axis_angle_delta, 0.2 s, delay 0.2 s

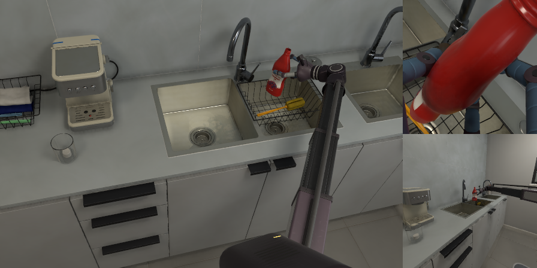R 972 -381 143, 73 58 -36, 58 -81 -11, 46, tips 0 -41 146, 22 17 145, -18 15 144. Camera -133 321 1140, 62 -20 -76, -25 -97 5

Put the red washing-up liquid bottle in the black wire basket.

position: 2.8 -1.6 -0.2; rotation: -0.73 -0.48 0.48 9.2; gripper: 3.1; thumb: 0.0 2.0 -0.5; index: -1.5 -1.4 -0.8; middle: 1.2 -1.1 -0.7
